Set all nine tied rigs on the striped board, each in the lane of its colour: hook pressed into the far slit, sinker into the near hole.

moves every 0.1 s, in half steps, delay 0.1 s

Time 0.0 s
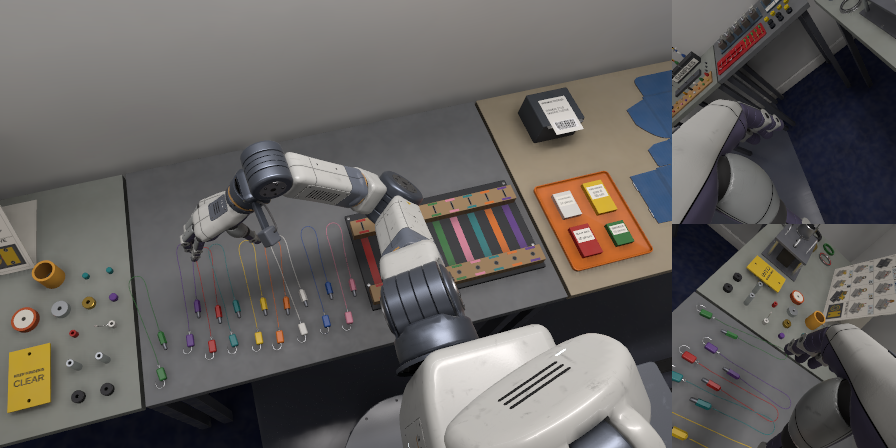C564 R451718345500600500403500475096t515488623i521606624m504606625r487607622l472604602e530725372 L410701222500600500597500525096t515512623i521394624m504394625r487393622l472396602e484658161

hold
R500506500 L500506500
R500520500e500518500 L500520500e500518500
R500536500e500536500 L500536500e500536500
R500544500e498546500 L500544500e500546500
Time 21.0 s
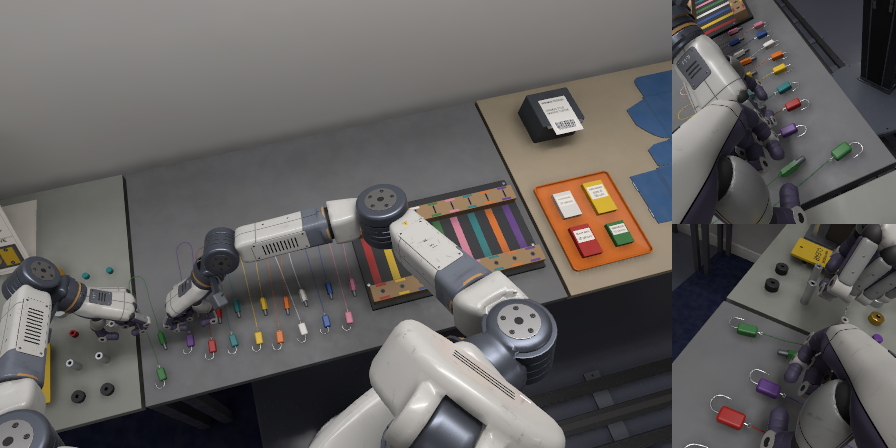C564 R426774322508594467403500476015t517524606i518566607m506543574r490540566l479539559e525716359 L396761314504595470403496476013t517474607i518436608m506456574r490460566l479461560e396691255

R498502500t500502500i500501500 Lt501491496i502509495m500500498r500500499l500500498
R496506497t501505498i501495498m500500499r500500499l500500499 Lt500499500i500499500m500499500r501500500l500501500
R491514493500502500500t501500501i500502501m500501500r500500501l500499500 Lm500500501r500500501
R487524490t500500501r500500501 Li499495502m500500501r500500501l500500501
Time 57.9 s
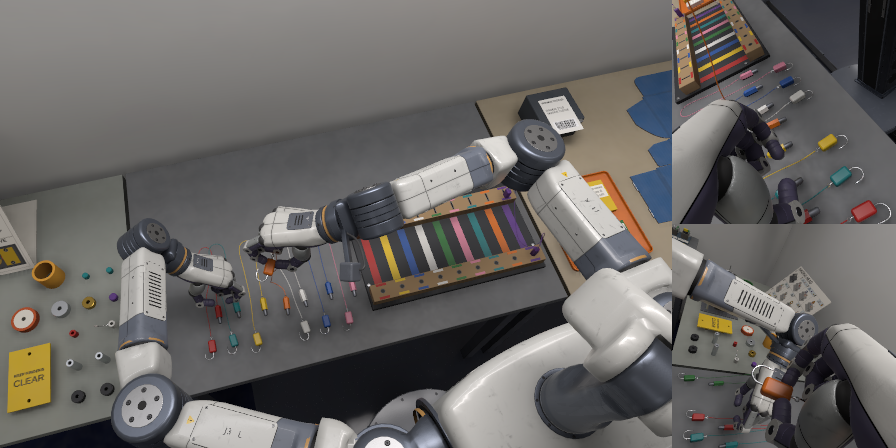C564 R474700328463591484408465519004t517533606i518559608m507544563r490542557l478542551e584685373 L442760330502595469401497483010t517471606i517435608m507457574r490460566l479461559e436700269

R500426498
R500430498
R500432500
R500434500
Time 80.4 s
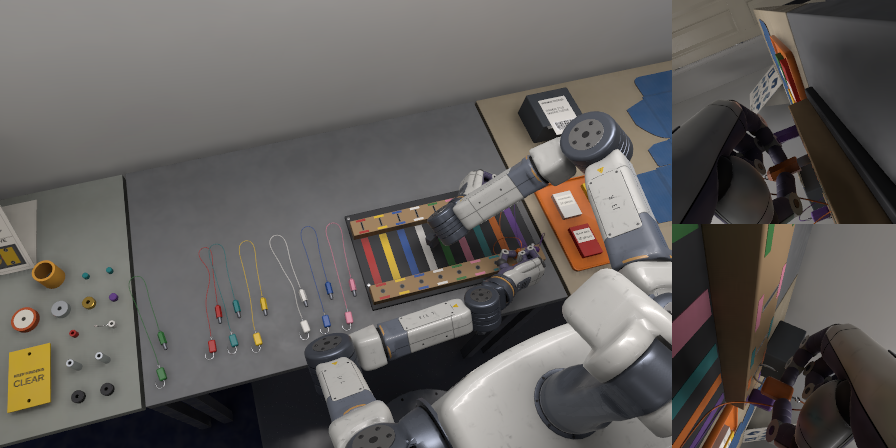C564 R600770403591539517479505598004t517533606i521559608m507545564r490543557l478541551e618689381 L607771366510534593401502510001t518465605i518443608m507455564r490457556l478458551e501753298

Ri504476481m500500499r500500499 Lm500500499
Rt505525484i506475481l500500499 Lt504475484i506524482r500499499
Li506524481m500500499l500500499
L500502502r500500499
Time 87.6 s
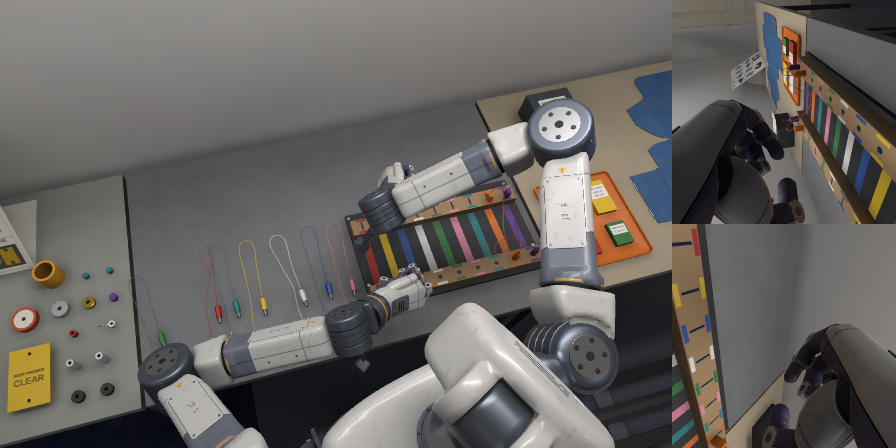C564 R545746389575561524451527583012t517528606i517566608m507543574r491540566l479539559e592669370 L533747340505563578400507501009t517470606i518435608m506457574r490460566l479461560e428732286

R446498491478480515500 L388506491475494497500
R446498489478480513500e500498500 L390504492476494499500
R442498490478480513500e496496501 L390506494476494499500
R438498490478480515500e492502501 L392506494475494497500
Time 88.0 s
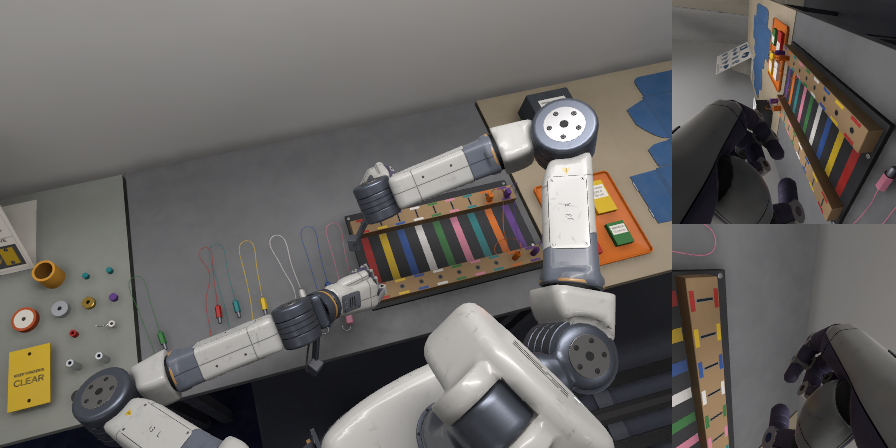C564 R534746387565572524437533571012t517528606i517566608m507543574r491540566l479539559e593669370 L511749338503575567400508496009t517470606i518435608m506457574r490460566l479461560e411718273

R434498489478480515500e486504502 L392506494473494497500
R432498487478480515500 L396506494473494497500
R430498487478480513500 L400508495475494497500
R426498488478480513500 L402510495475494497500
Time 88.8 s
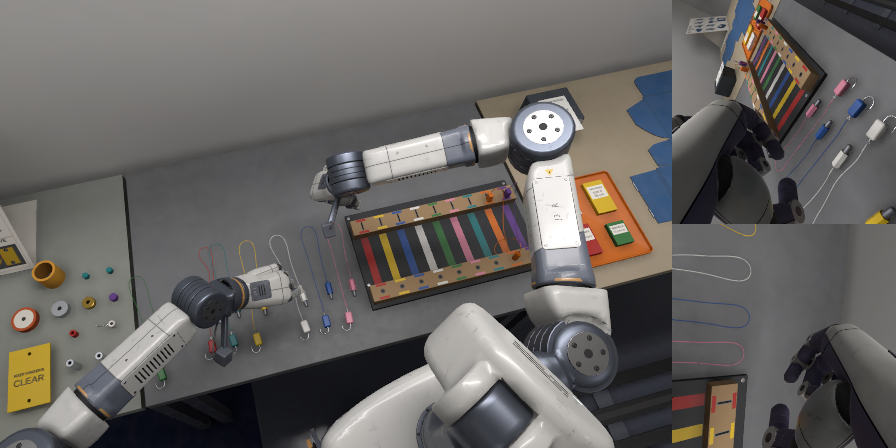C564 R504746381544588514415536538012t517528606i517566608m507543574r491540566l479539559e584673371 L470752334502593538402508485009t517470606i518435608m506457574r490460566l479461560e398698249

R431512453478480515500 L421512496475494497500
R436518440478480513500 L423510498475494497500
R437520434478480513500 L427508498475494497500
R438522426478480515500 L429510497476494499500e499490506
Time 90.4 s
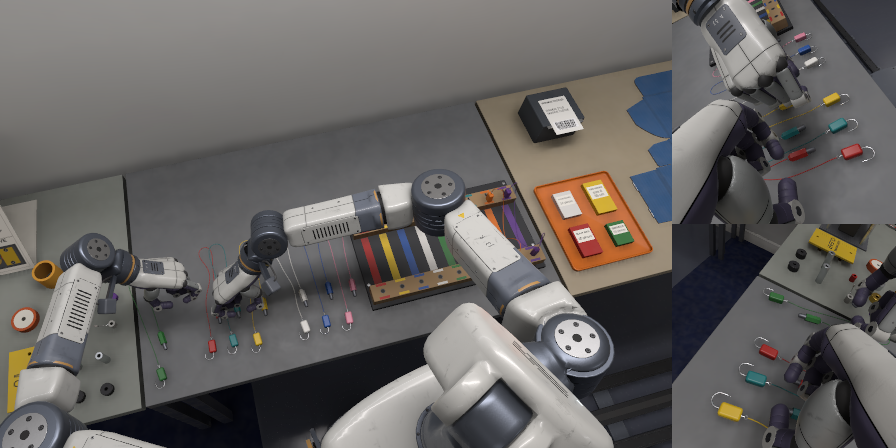C564 R452767326512595471404504472012t517528606i517566608m507543574r491540566l479539559e548708360 L419759330507596474406498467009t517470606i518435608m506457574r490460566l479461560e400697260

R492526485 L484502500496500501500
R497514494
hold
hold
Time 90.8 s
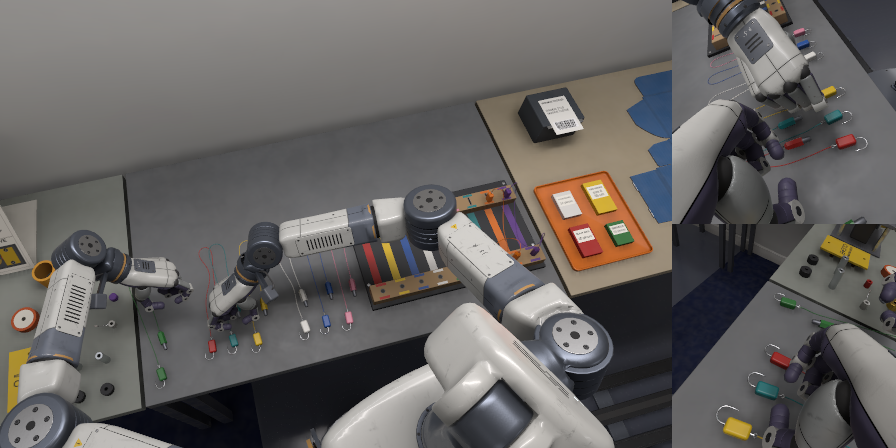C564 R449772322511594467405501469012t517528606i517566608m507543574r491540566l479539559e546714357 L416760330507595470406496466009t517470606i518435608m506457574r490460566l479461560e400697262

hold
R497504496500498500500
R493512495500496500500t501505498i501495498m500500499r499500499l500500499
R489524489502494498500t500501500i500499500m500501500r499500500l500501500
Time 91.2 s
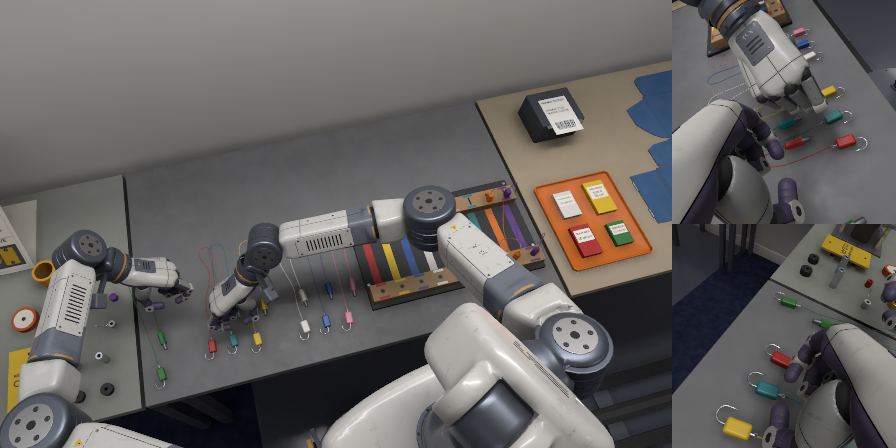C564 R449773322511594468405500468011t517528606i517566608m507543574r491540566l479539559e546714357 L416760330507595470406496466009t517470606i518435608m506457574r490460566l479461560e400697262

R486532488501494496500t501507498i501494498m500500499r500500499l500501499
R486540484501494496500t500499501i500500501m500500501r500500501l500500501
R486542486501494496500t501504498i501495498m500500499r500500499l500500499
R491538491504494497500t500497501i500502501m500500501r500500501l500500501
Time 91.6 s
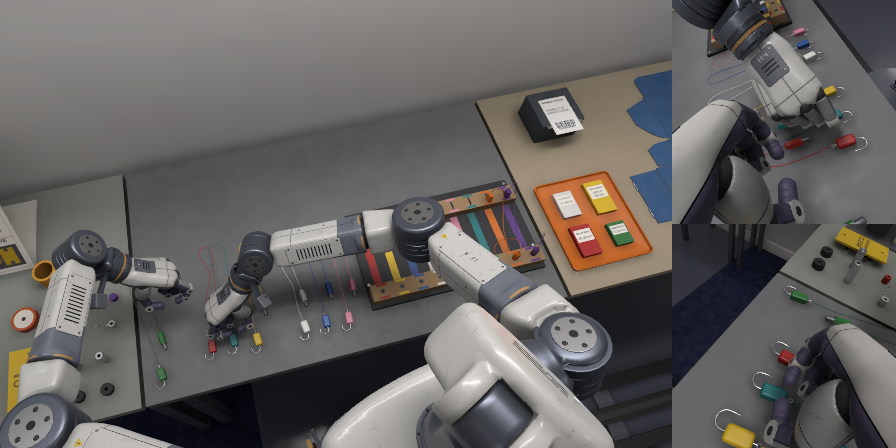C564 R447780319515594469407503464005t518532606i518562607m507543574r490540566l479539559e542718353 L416760330507595470406496466009t517470606i518435608m506457574r490460566l479461560e400697262

R497532496502496498500
R502524502
R504516501500498500500
R504510501
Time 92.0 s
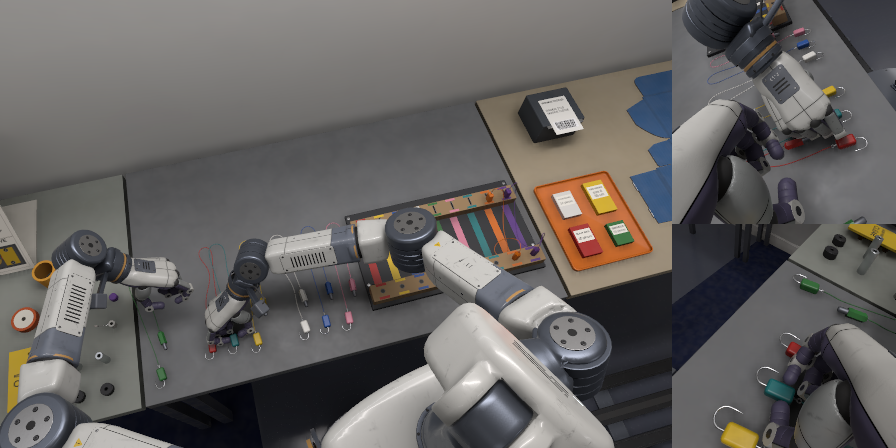C564 R446786318517594470408505462008t518530606i518563608m507543574r490540566l479539560e538721349 L416760330507595470406496466009t517470606i518435608m506457574r490460566l479461560e400697262

R504506501
hold
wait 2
Rt500505500i500495500
hold
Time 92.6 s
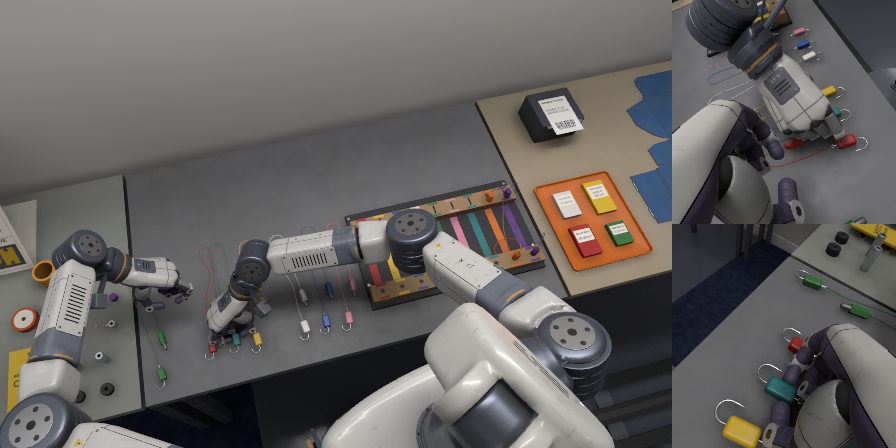C564 R447787319517594470408505461008t518530606i518563608m507543574r490540566l479539560e539722349 L416760330507595470406496466009t517470606i518435608m506457574r490460566l479461560e400697262

Ri500495500
Rt500501499i500498499r500500499l500500499
R500502500t500506496i501494496m500500497r500500497l500500498
Rt501511494i502490493l501500497
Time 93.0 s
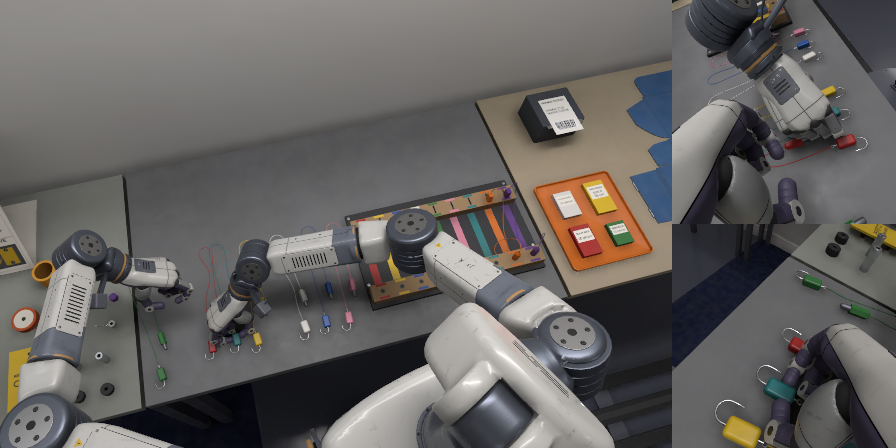C564 R447787319517594470408504461004t518533607i518560608m507543574r490540566l478539560e539722349 L416760330507595470406496466009t517470606i518435608m506457574r490460566l479461560e400697262

Ri502489493m500500497r500500497
Rt501512495i502488494m500500497r500500497l501501498
Rm500500497r500500497l501500498
Rm500500497r500500497l500500498
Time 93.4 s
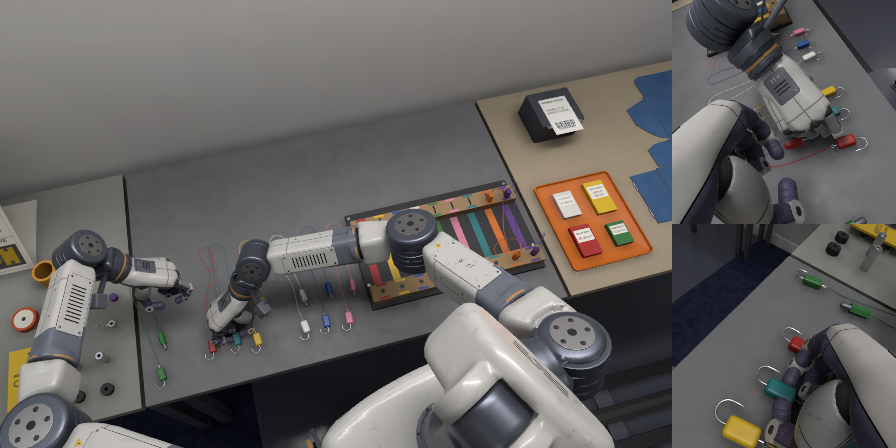C564 R447787319517594470408505461003t518533606i518560607m507543570r490540562l479540556e539722349 L416760330507595470406496466009t517470606i518435608m506457574r490460566l479461560e400697262

R500500500m500500497r500500497l500500498
R500498500
R500488500m500500497r500501497l500501498
R498474502e499482510
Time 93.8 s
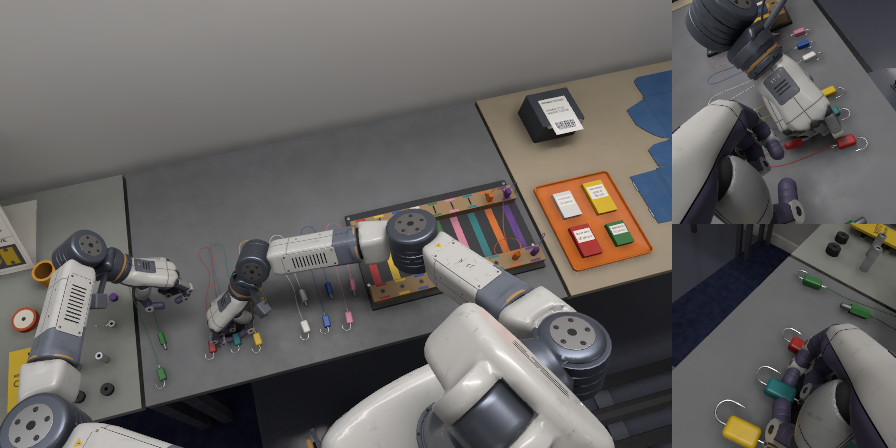C564 R447787319517594470408505461003t518533606i518560608m507543567r490540559l479540554e539722349 L416760330507595470406496466009t517470606i518435608m506457574r490460566l479461560e400697262

R499456506500502500500e505468520
R499436510500504502500m500501498r499501499l500501498
R500416514501510506500
R498402516501514510500
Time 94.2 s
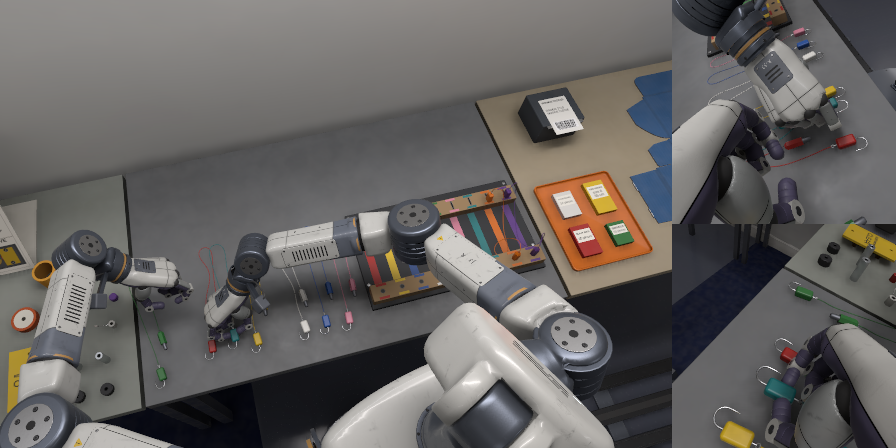C564 R447779320516594470407504462003t518533606i518560608m507544564r490541557l478541552e540716352 L416760330507595470406496466009t517470606i518435608m506457574r490460566l479461560e400697262

R499396520504520514500m500501499r500502499e534442542
R499392520504524518500e542436543
R501392520502526518500e543436539
R501392520502526518500e543436533
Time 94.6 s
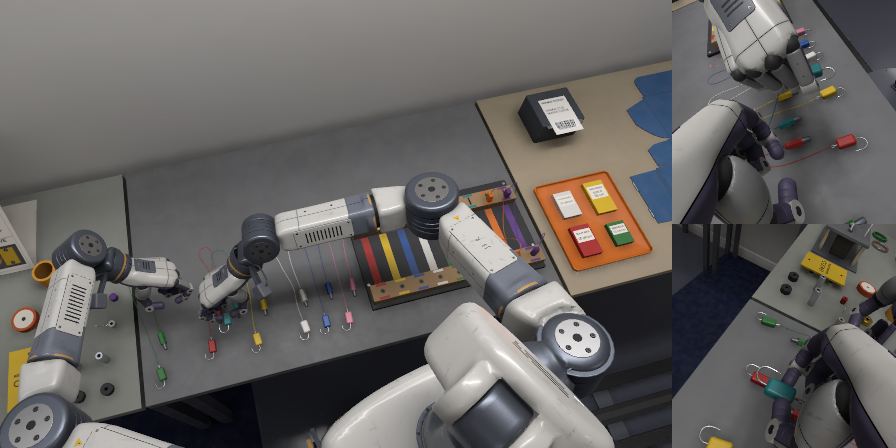C564 R446758324504596472403496475004t518533606i518560608m507545562r490543556l478542551e547705361 L416760330507595470406496466009t517470606i518435608m506457574r490460566l479461560e400697262

R501392522502526518500e538434527
R501392522502526518500e533434522
R500392518503526520500
R502394512503526520500
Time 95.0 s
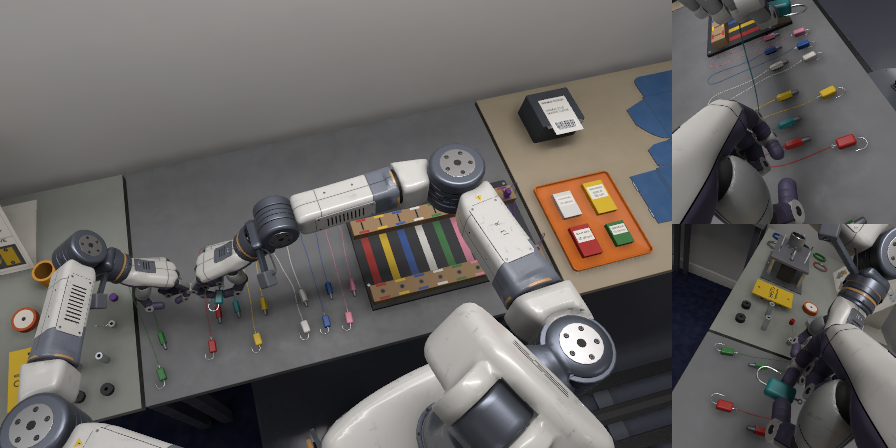C564 R445736328486596474402484493004t518533606i518560608m507545562r490543556l478542551e555692366 L416760330507595470406496466009t517470606i518435608m506457574r490460566l479461560e400697262

R504394503502526518500
R505394495502524516500
R504396487502522516500
R506398485502518514500e506448497
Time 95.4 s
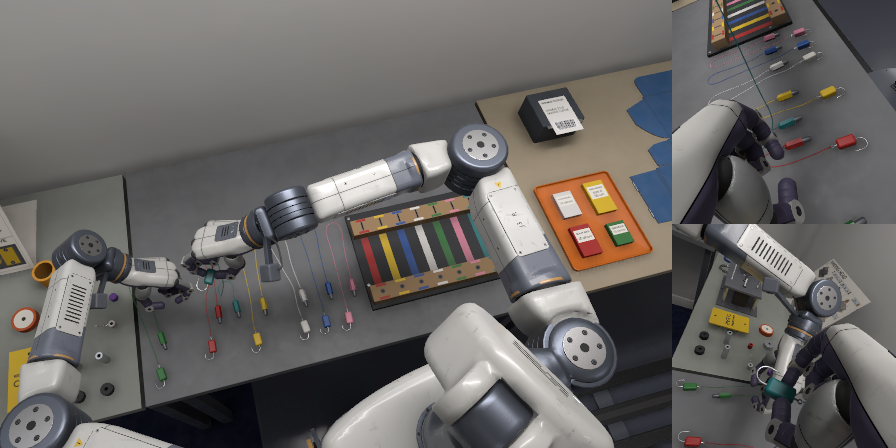C564 R445715329470593480405472509004t518533606i518560608m507545562r490543556l478542551e560681368 L416760330507595470406496466009t517470606i518435608m506457574r490460566l479461560e400697262

R506406485501512508500
R504412487501508504500
R501420492
R500426498
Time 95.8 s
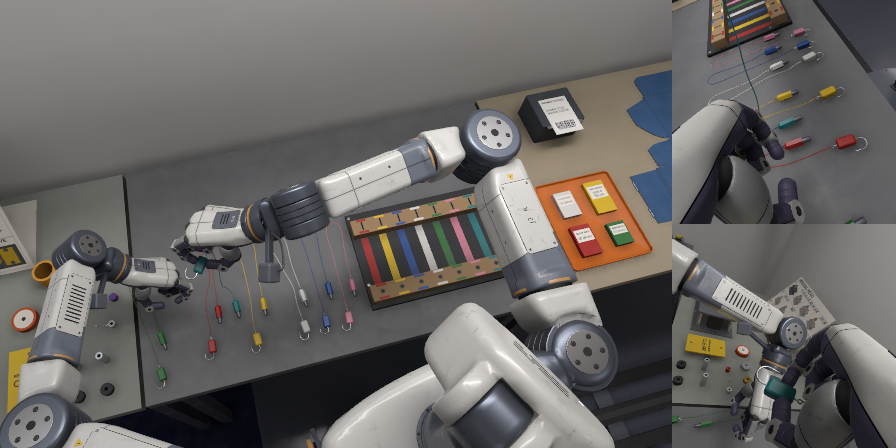C564 R446695327462591485408465518004t518533606i518560608m507545562r490543556l478542551e561671368 L416760330507595470406496466009t517470606i518435608m506457574r490460566l479461560e400697262

R500430500
R500430500e501458490
R500436498
R500442500
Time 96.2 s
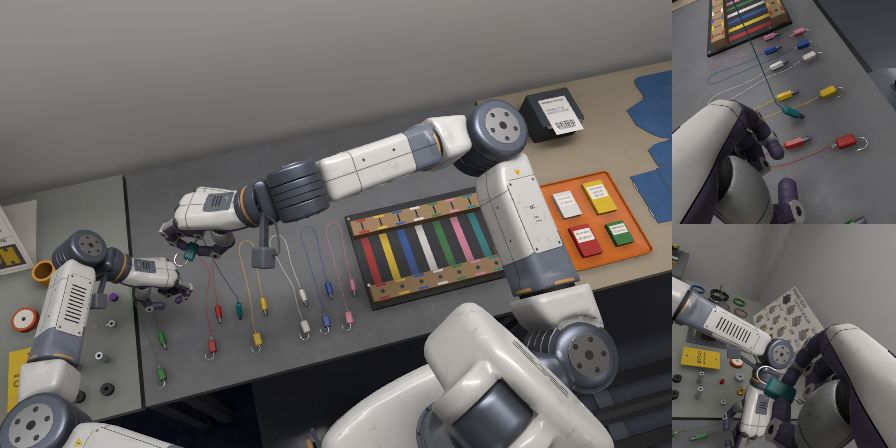C564 R446681326462591485408465519004t518533606i518560608m507545562r490543556l478542551e560663366 L416760330507595470406496466009t517470606i518435608m506457574r490460566l479461560e400697262

R500456500
R500468500
R500482500
hold
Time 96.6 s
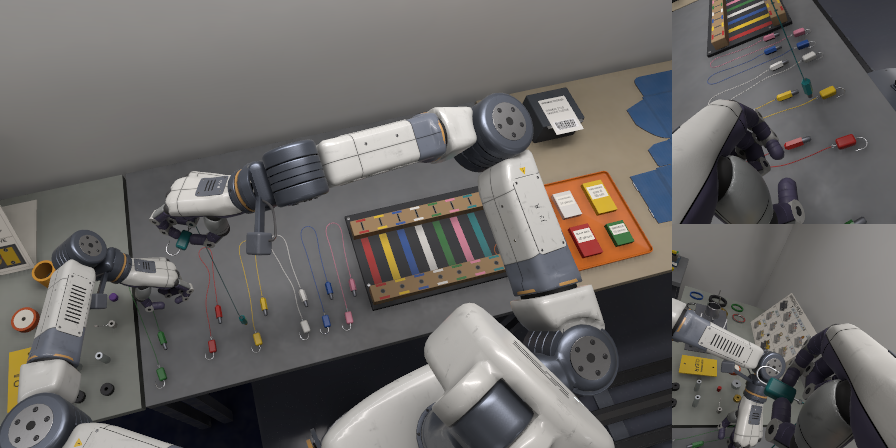C564 R446671326462591485408465519004t518533606i518560608m507545562r490543556l478542551e560659364 L416760330507595470406496466009t517470606i518435608m506457574r490460566l479461560e400697262

hold
hold
hold
hold
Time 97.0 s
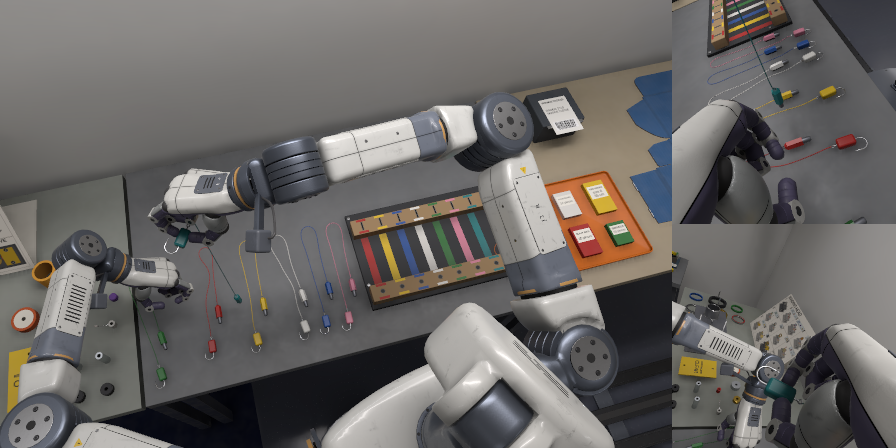C564 R446670326462591485408465519004t518533606i518560608m507545562r490543556l478542551e560658364 L416760330507595470406496466009t517470606i518435608m506457574r490460566l479461560e400697262

hold
hold
R499506504502500498500
R499514508501500496500
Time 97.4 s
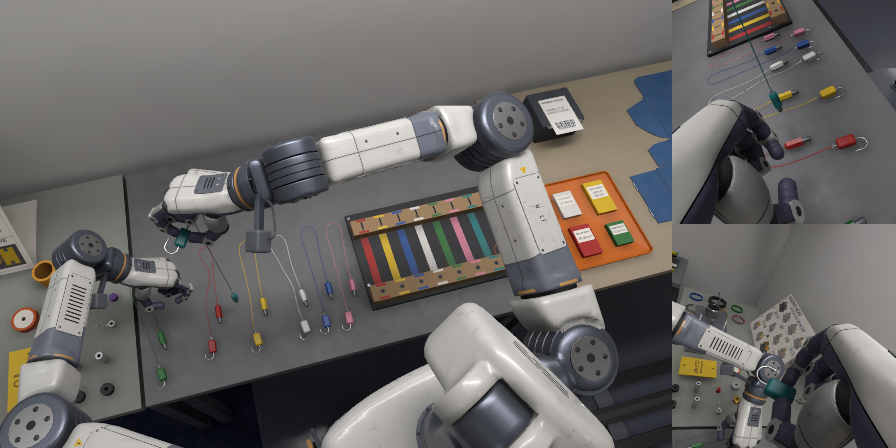C564 R446670326462591485408465519004t518533606i518560608m507545562r490543556l478542551e560658364 L416760330507595470406496466009t517470606i518435608m506457574r490460566l479461560e400697262

R498524514503502494500
R497530523505504489500
R494536533506506485500
R493536541508506483500
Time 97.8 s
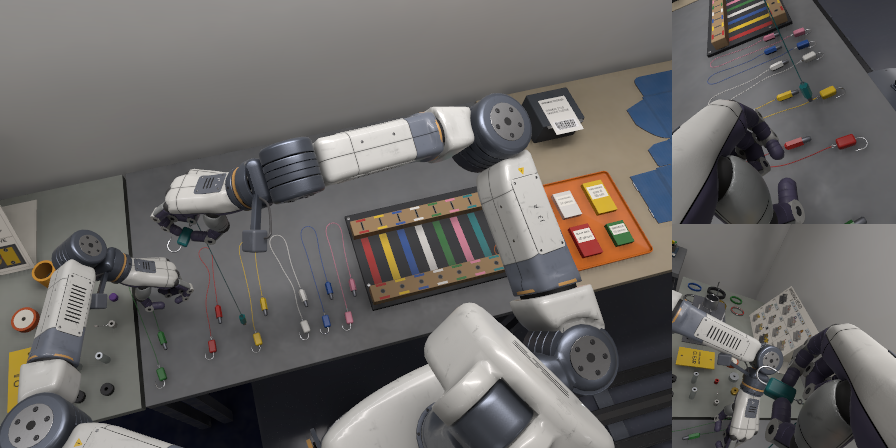C564 R446674329466593487407469519004t518533606i518560608m507545562r490543556l478542551e559659364 L416760330507595470406496466009t517470606i518435608m506457574r490460566l479461560e400697262

R492530549508506483500
R493524555508504481500e485492492
R492522560508504481500i503488492e485492492
R492520558508506483500
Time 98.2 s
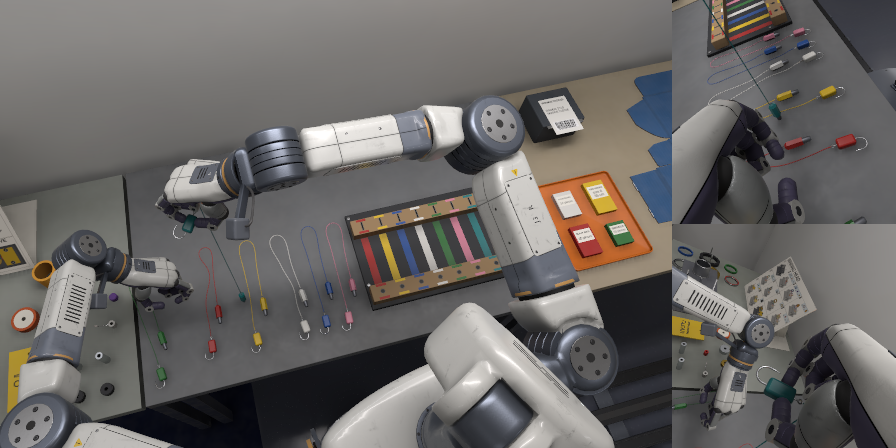C564 R445681339478597493404480521004t518533606i518560608m507545562r490543556l478542551e556659363 L416760330507595470406496466009t517470606i518435608m506457574r490460566l479461560e400697262

R492524558508506483500
R495528555508506483500
R499534551508506481500
R506542546508506481500
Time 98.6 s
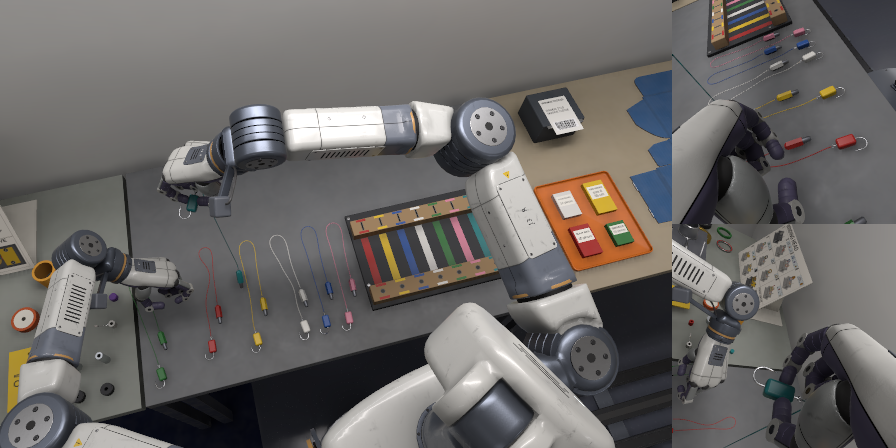C564 R444686351490599498403490524004t517534606i521560608m507545562r490543556l478542551e552658361 L416760330507595470406496466009t517470606i518435608m506457574r490460566l479461560e400697262

R520552542506506483500
R533564536508506483500t503511495
R550572530508506483500e528510514
R560576524508506483500
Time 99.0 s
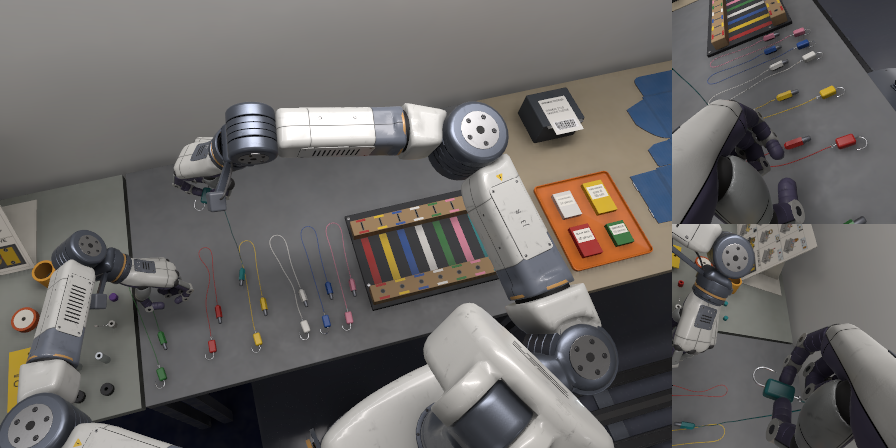C564 R448696359502600503404501528004t517534606i521560608m507545562r490543556l478542551e552661362 L416760330507595470406496466009t517470606i518435608m506457574r490460566l479461560e400697262

R565576520506504483500
R565578520506504481500
R563576520508506481500
R563576520508506481500e532512512
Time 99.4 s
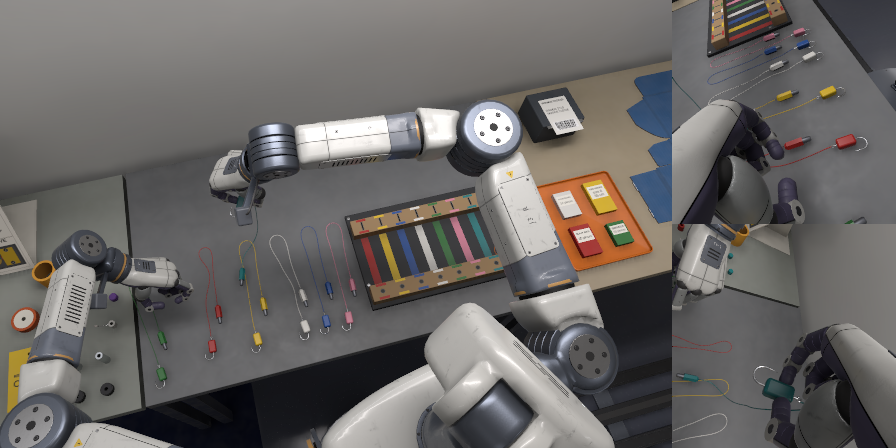C564 R461711364514599508406511531004t518534606i521560608m507545562r490543556l478542551e559664365 L416760330507595470406496466009t517470606i518435608m506457574r490460566l479461560e400697262

R563576520508506481500e530512510
R565576520508506481500e528516510
R565578520508506481500e526522511
R563576520506504483500e523520509
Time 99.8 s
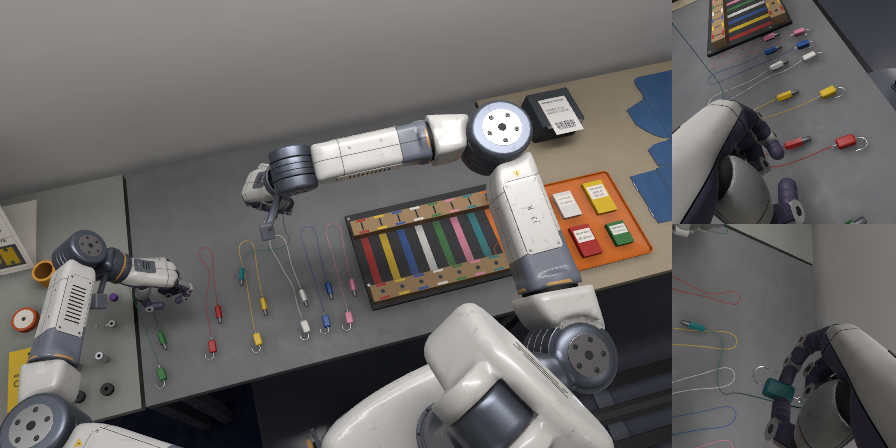C564 R474727368528595512409522536004t518534606i521560608m507545562r490543556l478542551e565667368 L416760330507595470406496466009t517470606i518435608m506457574r490460566l479461560e400697262

R557570519506504483500
R548558516504504485500
R536542511505504489500
R523526507503502494500
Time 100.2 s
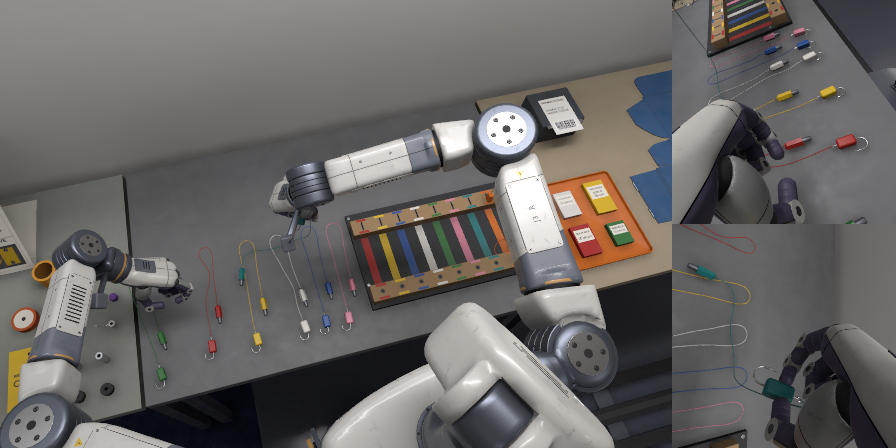C564 R487741372539591515413530540004t518534606i521560608m507545562r490543556l478542551e569671369 L416760330507595470406496466009t517470606i518435608m506457574r490460566l479461560e400697262

R510514503
hold
hold
Rt503511495i500487492
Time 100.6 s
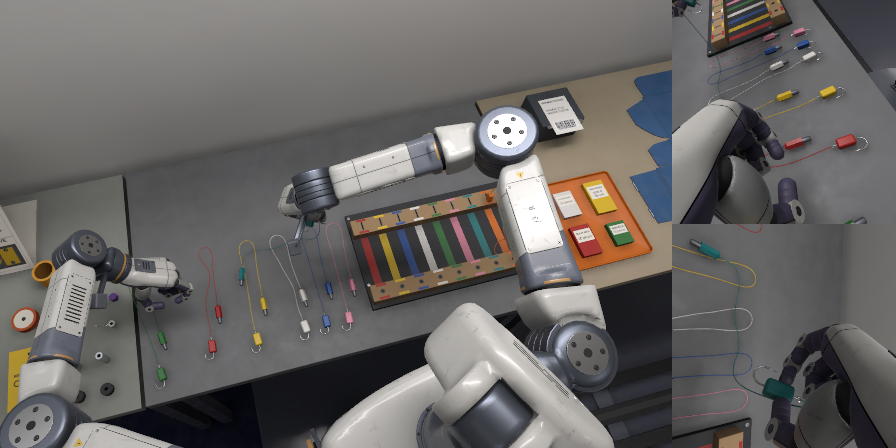C564 R490744373541590516415532541004t518534606i521560608m507545562r490543556l478542551e570673370 L416760330507595470406496466009t517470606i518435608m506457574r490460566l479461560e400697262

hold
hold
hold
hold
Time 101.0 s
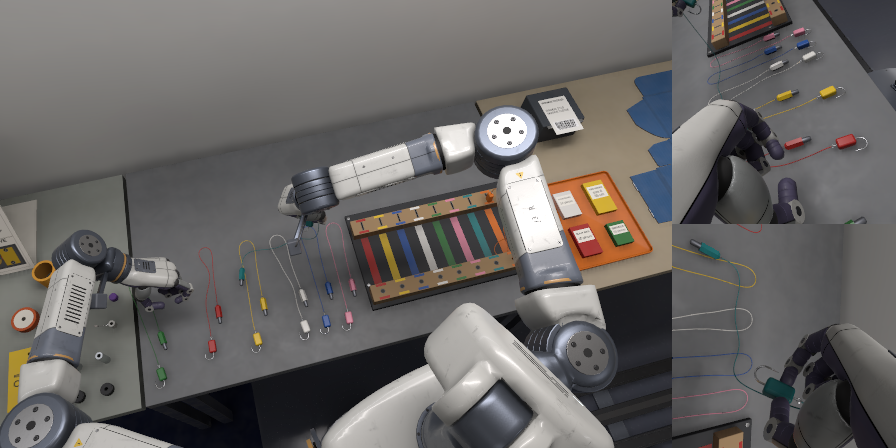C564 R490744373541590516415532541004t519533606i520560608m507545562r490543556l478542551e570673370 L416760330507595470406496466009t517470606i518435608m506457574r490460566l479461560e400697262

hold
hold
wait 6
L507502509500502500500
L517506520500504500500
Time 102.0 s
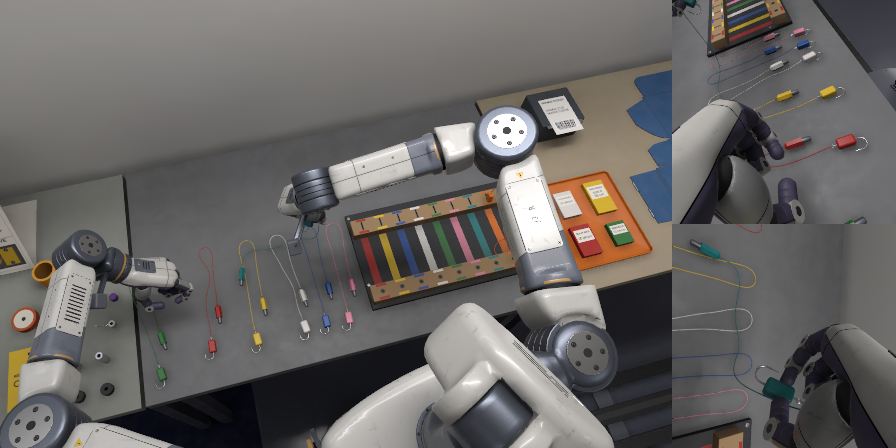C564 R490744373541590516415532541004t519533606i520560608m507545562r490543556l478542551e570673370 L416760330507595470406496466009t517470606i518435608m506457574r490460566l479461560e400697262

L531512536500508500500
L541516553500512500500e524510559
L555520567500516500500e535510582
L563524576500518500500e547512593
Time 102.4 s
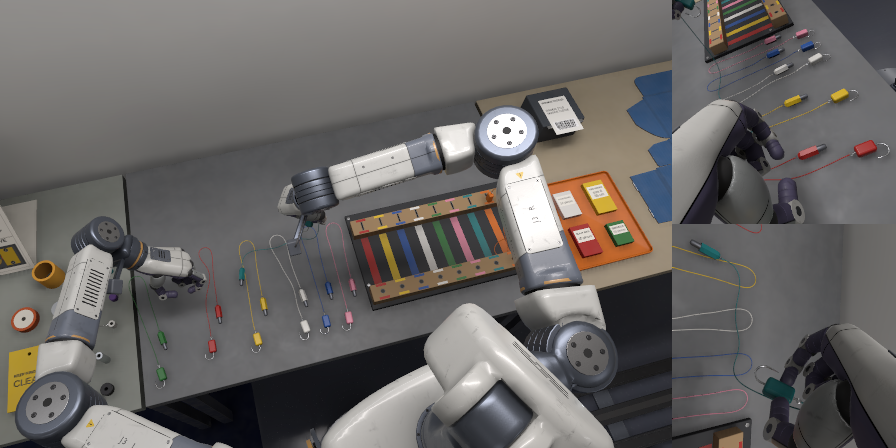C564 R490744373541590516415532541004t519533606i520560608m507545562r490543556l478542551e570673370 L423763338505595469404497472009t517470606i518435608m506457574r490460566l479461560e403699270

L564530572500520500500
L561536565500520500500
L551538548500516500500
L541536533502514500500
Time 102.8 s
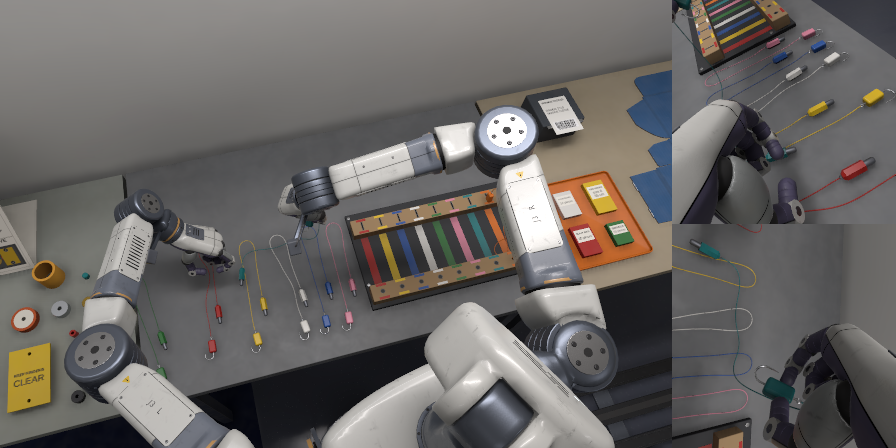C564 R490744373541590516415532541004t519533606i520560608m507545562r490543556l478542551e570673370 L435769352502595468401497485009t517470606i518435608m506457574r490460566l479461560e414702288

L527530519502510502500
L517522510502508502500
L508512503
hold
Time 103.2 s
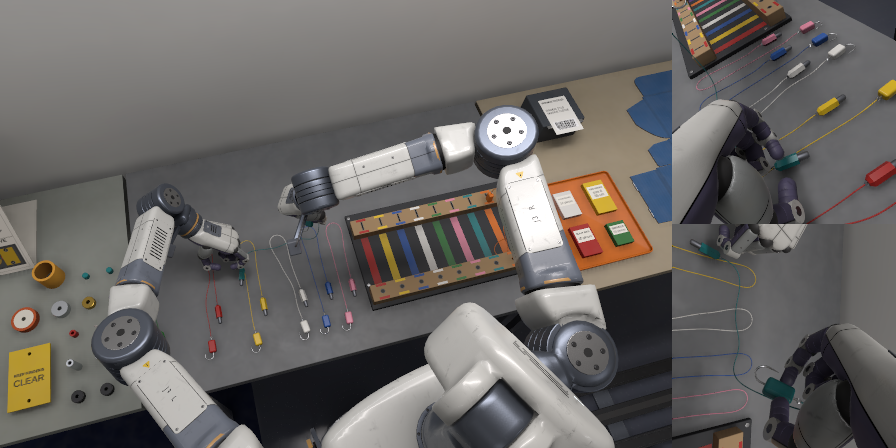C564 R490744373541590516415532541004t519533606i520560608m507545562r490543556l478542551e570673370 L440774356499595469400496492009t517470606i518435608m506457574r490460566l479461560e421706295

L500500500
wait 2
L506506501
L512514502
L521526503498502498500
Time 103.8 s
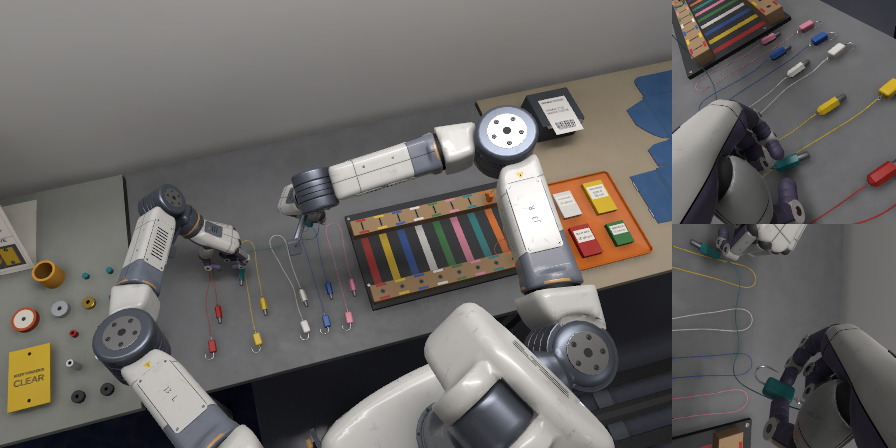C564 R490744373541590516415532541004t519533606i520560608m507545562r490543556l478542551e570673370 L440775356499595469400496492009t517470606i518435608m506457574r490460566l479461560e421707295

L523534505
L523540507500504500500
L519540506
L512532502e516512512
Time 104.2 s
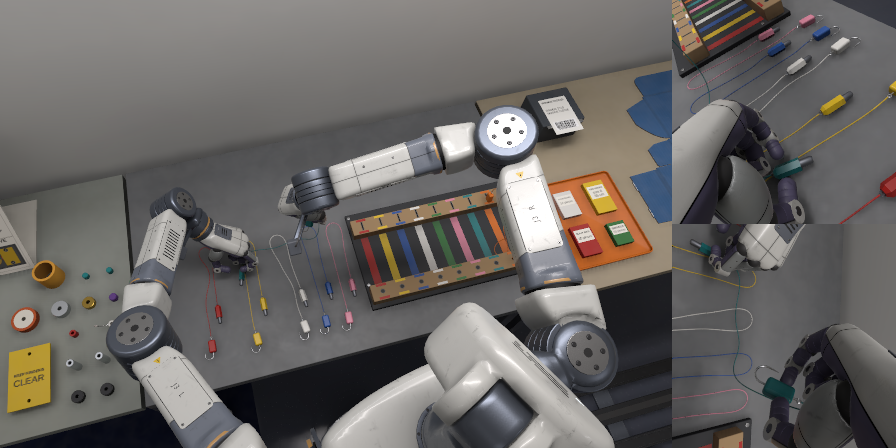C564 R490744373541590516415532541004t519533606i520560608m507545562r490543556l478542551e570673370 L445781357499595469400497494009t517470606i518435608m506457574r490460566l479461560e425710298

L506524499500500500500e511508509
L500516500e509504507
L500512500
hold
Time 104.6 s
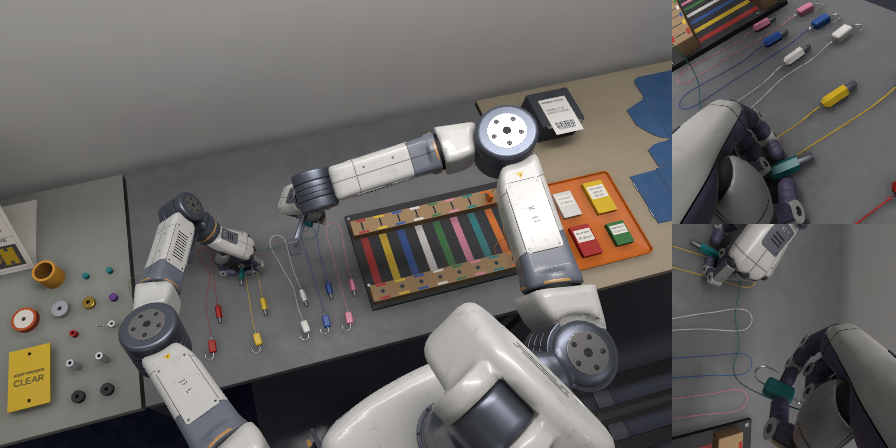C564 R490744373541590516415532541004t519533606i520560608m507545562r490543556l478542551e570673370 L446787357499595469400497494009t517470606i518435608m506457574r490460566l479461560e428712300

hold
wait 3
Lt500495500i500505500
hold
hold
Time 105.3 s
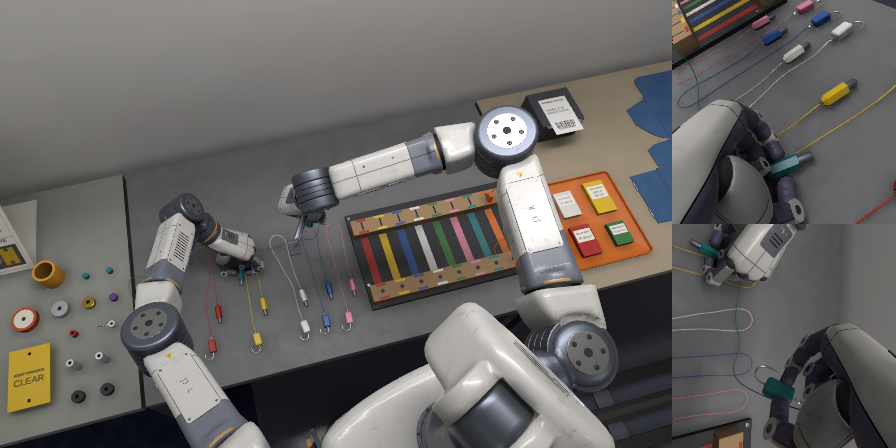C564 R490744373541590516415532541004t519533606i520560608m507545562r490543556l478542551e570673370 L446787357499595469400497494005t517468606i518438608m506457574r490460566l479461560e428713300

Li500505500
Lt501500500
Lt500501499i500502499r500500499
Lt501496498i501504498m500500498r500500497l500500498
